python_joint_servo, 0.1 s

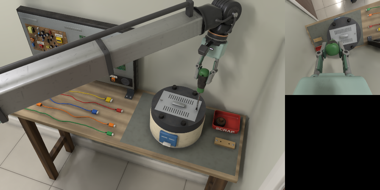R joints 42 94 266 266 -10 -111 148, 715 -643 317, -32 7 -95, 20 98 0, 32. Torso joints 707. Base. Camera -15 -709 986, 63 25 -73, 37 -93 0
arm.servo_j([0.729, 1.648, 0.266, 0.266, -0.173, -1.933, 2.577])
arm.gripper.move(0.032)
torso.move(0.707)
base.move(0.000, 0.000, 0.000)

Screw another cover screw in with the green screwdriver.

arm.servo_j([0.703, 1.655, 0.254, 0.254, -0.274, -1.849, 2.155])
arm.gripper.move(0.000)
